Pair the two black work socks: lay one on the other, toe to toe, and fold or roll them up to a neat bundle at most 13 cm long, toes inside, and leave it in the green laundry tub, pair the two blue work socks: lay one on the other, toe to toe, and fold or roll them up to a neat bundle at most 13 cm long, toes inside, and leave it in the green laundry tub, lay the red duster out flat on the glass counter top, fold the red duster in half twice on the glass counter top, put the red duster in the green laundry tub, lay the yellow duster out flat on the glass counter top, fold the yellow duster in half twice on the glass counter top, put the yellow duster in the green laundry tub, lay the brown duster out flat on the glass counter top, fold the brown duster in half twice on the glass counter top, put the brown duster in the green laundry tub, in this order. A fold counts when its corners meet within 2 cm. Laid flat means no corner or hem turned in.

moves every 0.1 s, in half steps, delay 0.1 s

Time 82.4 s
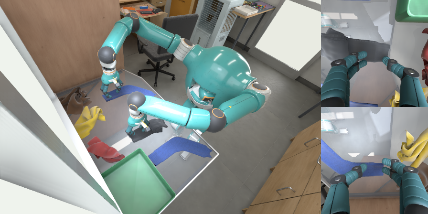C551 R453658396500600500423500436034t500474645i512525647m488525646e473595468 L491670345502600502422503438034t500526645i512475647m488475647e564615330

L497526497
L499516499
L500512500
L500512500
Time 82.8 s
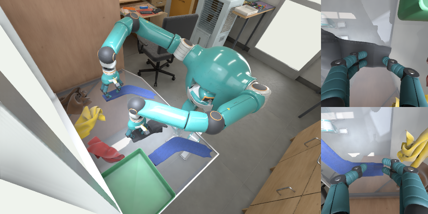C551 R453658396500600500423500436034t500474645i512525647m488525646e473595468 L491676344501600501422501437034t500526645i512475647m488475647e564618329

hold
hold
L501504501t500497501i500505500m500505500
L503504503t500496501
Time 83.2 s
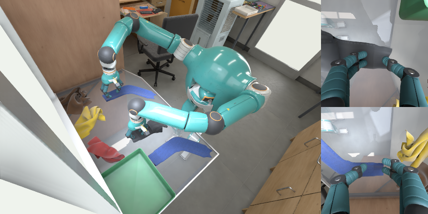C551 R453658396500600500423500436034t500474645i512525647m488525646e473595468 L491678344501600501422501437034t500526645i512475647m488475647e564618329

L506504503t500496500i500505500m500505500
L506504503t500495500i500505500m500505500
L506504503t500495500i500505500m500505500
L504504504t500495500i500505500m500505500
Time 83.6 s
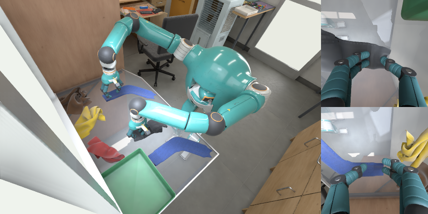C551 R453658396500600500423500436034t500474645i512525647m488525646e473595468 L492677345501600501422501437022t500521645i512482647m488482647e564618328

L504504504t500495500i500505500m500505500
L506504506t500495500i500505500m500505500
L506504503t500496500i500505500m500505500
L506504503t500496500i500505500m500505500
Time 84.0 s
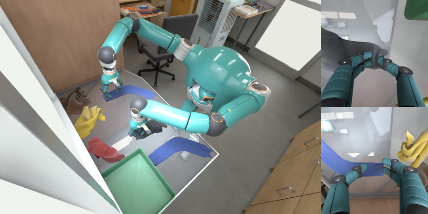C551 R453658396500600500423500436034t500474645i512525647m488525646e473595468 L493678346501600501422501437010t500514645i512488647m488488647e565618328

L506504503t500496500i500505500m500505500
Lt500496500i500505500m500505500
L503504503t500496500i500505500m500505500
Lt500496500i500505500m500505500
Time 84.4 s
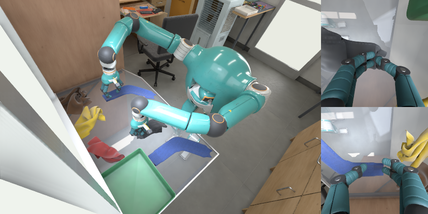C551 R453658396500600500423500436034t500474645i512525647m488525646e473595468 L493677346501600501422501437000t500510645i512493647m488493647e565618327

Lt500495500i500506500m500506500
Lt500498499i500502499m500502499
Lt500489495i500509496m500509496
Lt500480490i500516492m500516492
Lt500475486i500520489m500520489
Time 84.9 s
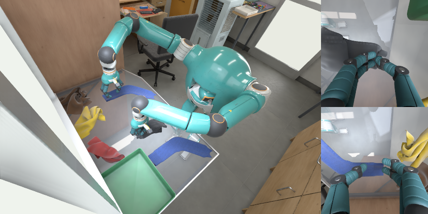C551 R453658396500600500423500436034t500474645i512525647m488525646e473595468 L494677347501600501422501437000t500508646i512496647m488496647e566618327

Li500519490m500519490
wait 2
L503494503
L506484503
L507476504
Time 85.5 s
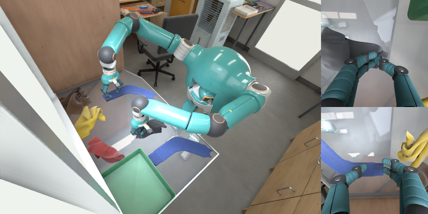C551 R453658396500600500423500436034t500474645i512525647m488525646e473595468 L494676347501600501422501437000t500507645i512497646m488497647e566617326

L510472507
L513470510
L514472511
L509484508
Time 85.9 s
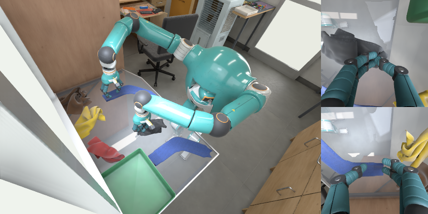C551 R453658396500600500423500436034t500474645i512525647m488525646e473595468 L497670349501600501422501437000t500507645i512497646m488497647e567614325

L503494503
hold
hold
hold
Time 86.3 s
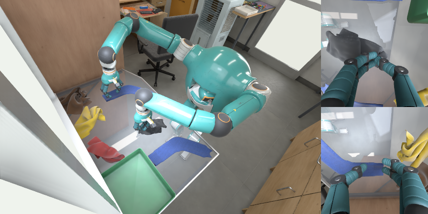C551 R453658396500600500423500436034t500474645i512525647m488525646e473595468 L497669349501600501422501437000t500507645i512497646m488497647e567613325

hold
L501498501499502501500
L511488506496510504500
L521478510494516509500
L527474515492512511500
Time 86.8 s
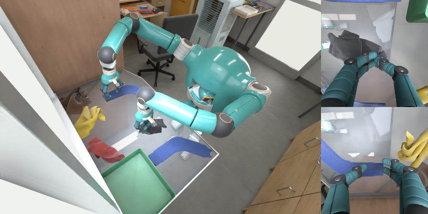C551 R453658396500600500423500436034t500474645i512525647m488525646e473595468 L499667351497600498418497443000t500507645i512497646m488497647e570611323

L530476518492504514500e525470477
L533480518490500516500
L535484518489500517500
L535492518486500520500
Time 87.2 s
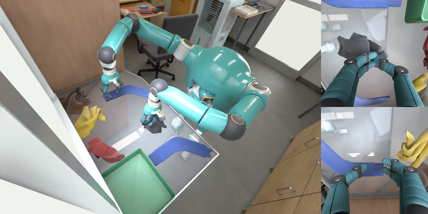C551 R453658396500600500423500436034t500474645i512525647m488525646e473596468 L505662354487599492418485445000t500507645i512498646m488497647e574607319

L537502520485500521500
L537512520486500523500
L533518518486500523500
L530522515486500520500
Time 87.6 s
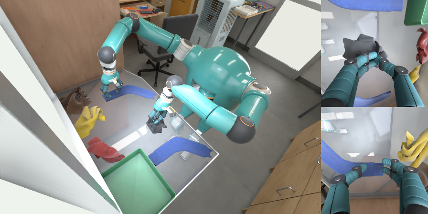C551 R453658396500600500423500436034t500474645i512525647m488525646e473595468 L513664358469593479423463448000t500507645i512498646m488497647e580604314

L526524514487500518500
L521528513489500517500
L518528510490500516500
L511518506
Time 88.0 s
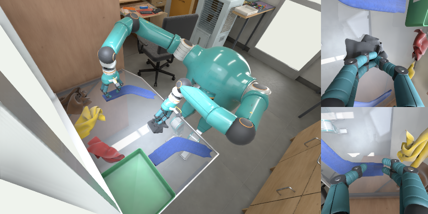C551 R453658396500600500423500436034t500474645i512525647m488525646e473595468 L517668361458587472428450452000t500507645i512498646m488497647e580605314

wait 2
L500500500500500500500
hold
Lt500478487i500517491
Lt500486492i500508495m500509494
L501500501t500503498i500492499m500493499
L506500503t500515500i500483500m500483500
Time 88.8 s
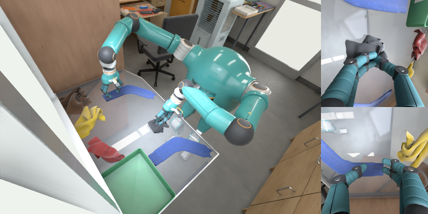C551 R453658396500600500423500436034t500474645i512525647m488525646e473595468 L518670361456585471430447452000t500507645i512497646m488497646e580606314

L509500506t500518501i500479501m500480501
L509500506i500485501
L509500506t500505500m500493500
L509500506t500501500i500498500m500498500
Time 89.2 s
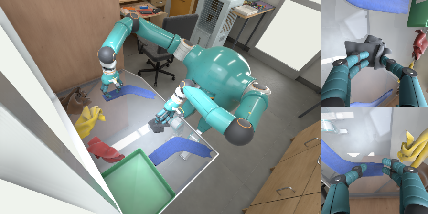C551 R453658396500600500423500436034t500474645i512525647m488525646e473595468 L520670362456585471430447452030t500525645i512477646m488477647e579606314

L509500506
L510502507
L511502508
L511500508
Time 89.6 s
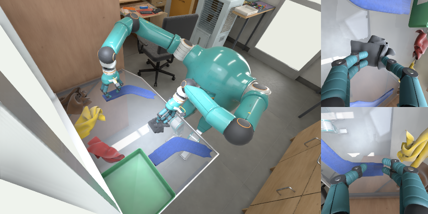C551 R453658396500600500423500436034t500474645i512525647m488525646e473595468 L521670363456585471430447452031t500525645i512477646m488477647e579606314

L513500510
L514500508
L514502508
L513502507
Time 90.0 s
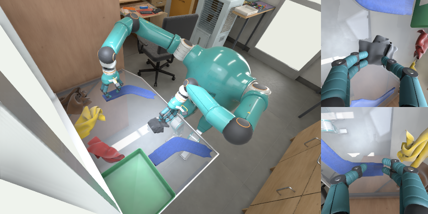C551 R453658396500600500423500436034t500474645i512525647m488525646e473595468 L525670366456585471430447452031t500525645i512477646m488477647e579606315

L510502507
L506500506e497492506
hold
hold
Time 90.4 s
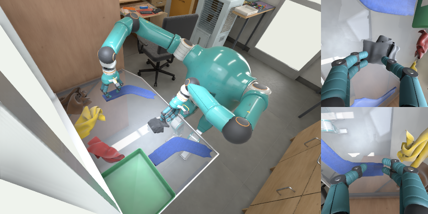C551 R453658396500600500423500436034t500474645i512525647m488525646e473595468 L526670367456585471430447452031t500525645i512477646m488477647e578606315

hold
L501490499t500504500i500495500m500495500
L500480500t500513500i500487500m500487500
L499472499t500520500i500479500m500480500
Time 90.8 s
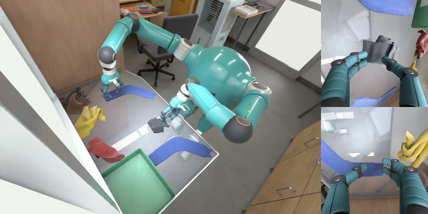C551 R453658396500600500423500436034t500474645i512525647m488525646e473595468 L526669367456585471430447452036t500527645i512474646m488474647e578605315

L497472497499502499500t500525500i500475500m500475500
L494476494500510494500
L491484494500520489500
L490488493500524486500
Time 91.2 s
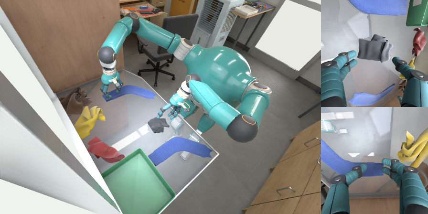C551 R453658396500600500423500436034t500474645i512525647m488525646e473595468 L525664366457586473426449456086t500552646i512449647m488449647e580602315

L490490493500524483500
L491490494500524483500
L491490494501524484500
L491488494500524486500
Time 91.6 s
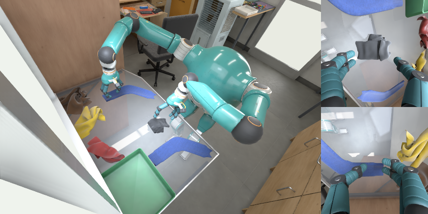C551 R453658396500600500423500436034t500474645i512525647m488525646e473595468 L523662365464591480413459471090t500554646i512447647m488447647e583601313

L491488492499524484500
L490490493500524483500
L491490494501524484500
L491490494500524486500
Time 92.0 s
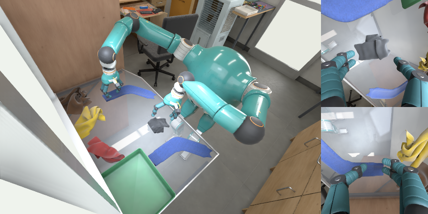C551 R453658396500600500423500436034t500474645i512525647m488525646e473595468 L522659363473595487405472490090t500554646i512447647m488447647e584600312

L490490493499524484500
L490490493500524483500
L491490494501524484500
L491490494500524486500
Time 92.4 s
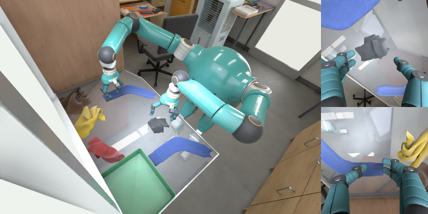C551 R453658396500600500423500436034t500474645i512525647m488525646e473595468 L520657362481598491402482505090t500554646i512447647m488447647e583600313

L491490494500524486500
L494494497500514492500
Le497492506
L500500500
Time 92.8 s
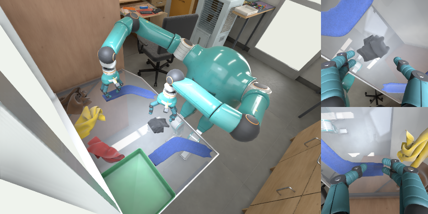C551 R453658396500600500423500436034t500474645i512525647m488525646e473595468 L519656361488599493402490518090t500554646i512447647m488447647e581600315

L500500500500500500500
L500498500
L499500499500502500500t500493500i500504500m500504500
L491502494500508497500t500485500i500512500m500511500
